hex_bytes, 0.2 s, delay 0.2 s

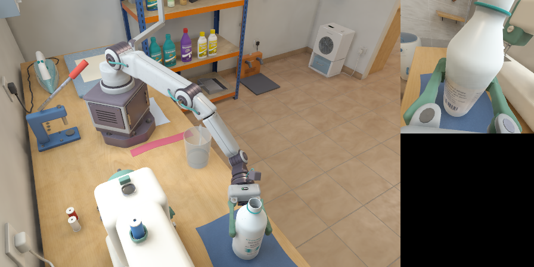R 128 656 362, 6 17 -98, -100 1 -6, 76. Camera 768, 0 67 75, 100 0 0

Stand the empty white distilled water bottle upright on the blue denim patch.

800800800800800800538
